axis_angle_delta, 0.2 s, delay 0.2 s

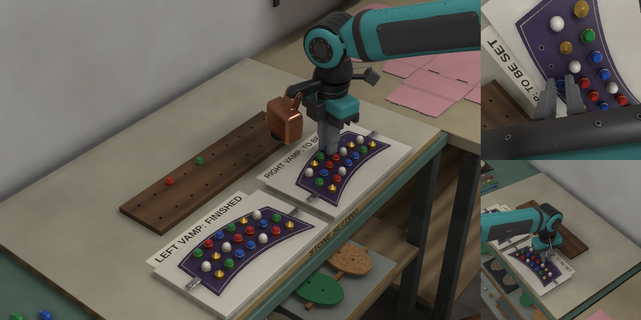R 504 190 849, 0 0 -100, -100 -8 0, 13. Camera -405 901 1648, 70 -40 -59, -51 -86 -3

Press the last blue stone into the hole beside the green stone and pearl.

position: 0.1 -0.1 -0.1; gripper: 2.8
